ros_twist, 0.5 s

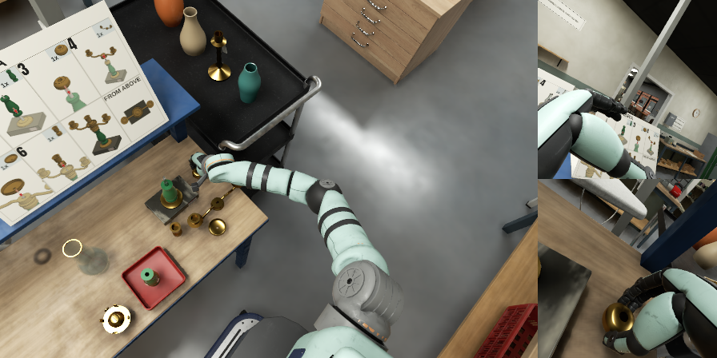R 576 -356 875, 5 12 -99, 92 -39 0, 31, tips 13 17 104, 20 61 105, 6 61 105. L 432 228 1434, -3 -100 -6, -96 4 -27, 81, tips 13 10 103, 18 -89 104, 3 -89 105. Base. Camera 188 -22 1952, 17 -39 -91, -80 -59 11

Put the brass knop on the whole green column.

right_twist: {linear: {x: 0.000, y: 0.000, z: 0.029}, angular: {x: 0.00, y: 0.00, z: 0.00}}
right_gripper: {position: 0.016}
right_thumb: {thumb_x: 0.000, thumb_y: 0.000, thumb_z: 0.000}
right_index: {index_x: 0.000, index_y: -0.002, index_z: 0.000}
right_middle: {middle_x: 0.000, middle_y: -0.002, middle_z: 0.000}
left_twist: {linear: {x: 0.000, y: 0.000, z: 0.000}, angular: {x: 0.00, y: 0.00, z: 0.00}}
left_gripper: {position: 0.081}
left_thumb: {thumb_x: 0.000, thumb_y: 0.000, thumb_z: 0.000}
left_index: {index_x: 0.000, index_y: 0.000, index_z: 0.000}
left_middle: {middle_x: 0.000, middle_y: 0.000, middle_z: 0.000}
cmd_vel: {linear: {x: 0.000, y: 0.000}, angular: {z: 0.000}}
